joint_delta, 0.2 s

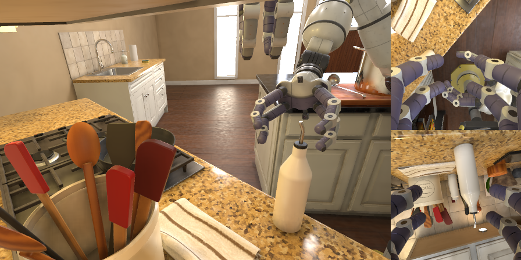R joints 146 6 -138 112 -54 -19 115, 678 218 164, 38 84 -38, -87 46 15, 124, tips 29 -75 235, 29 75 235, -29 75 235, -29 -75 235. L joints 138 8 -124 43 139 -110 119, 770 213 381, 0 0 -100, 0 -100 0, 56, tips 29 46 235, 29 -35 235, -29 -35 235, -29 35 235. Torso joints 473. Camera 847 767 427, 13 -90 -42, -99 -12 -4

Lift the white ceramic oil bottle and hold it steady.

R445482477509536358380499t500500500i500501500m500501500r500499500 L494499497495495504494485t500487500i500504500m500505500r500496500 T501
